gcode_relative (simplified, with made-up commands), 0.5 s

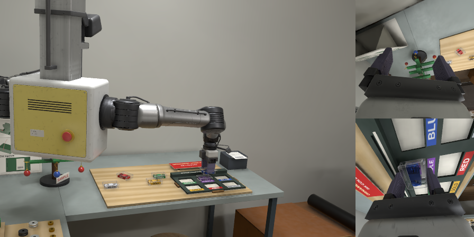R 558 -524 835, 0 1 -100, -87 -50 0, 51. L 585 272 1085, 0 0 -100, 0 -100 0, 94. Base. Camera -1318 -595 1493, 97 12 -22, 14 -99 7

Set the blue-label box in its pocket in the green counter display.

T1 G91 G1 X32.5 Y-62.6 Z-11.6 A0.0 B0.0 C0.0 S47.7
